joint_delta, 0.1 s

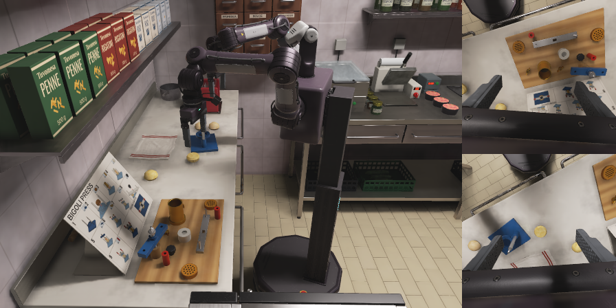R joints 150 -9 -118 73 -77 67 164, 439 76 430, 0 0 -100, 0 100 0, 110. L joints 10 145 -10 100 -84 54 93, 338 490 413, 0 0 -100, 0 100 0, 110. Torso joints 828. Base. Camera -199 1428 973, 34 -79 -51, -92 -38 -2

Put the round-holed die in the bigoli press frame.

R500495498495500503499500 L499503475499523501497468 B500500500
